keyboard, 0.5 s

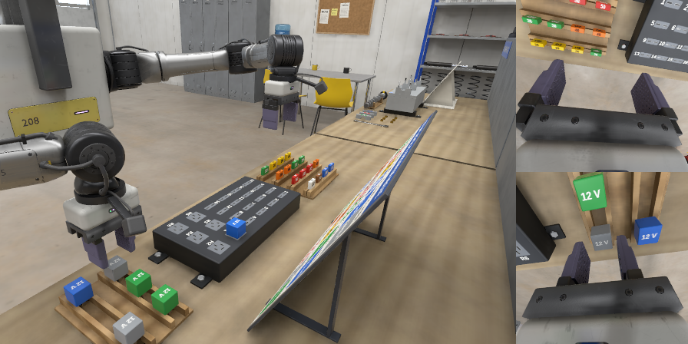R -229 337 425, 0 100 0, -54 0 -84, 40. L 67 215 827, 0 100 0, -55 0 -84, 94. Base. Camera 409, 1 41 91, 100 -3 0

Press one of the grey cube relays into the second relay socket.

R> d1 f22
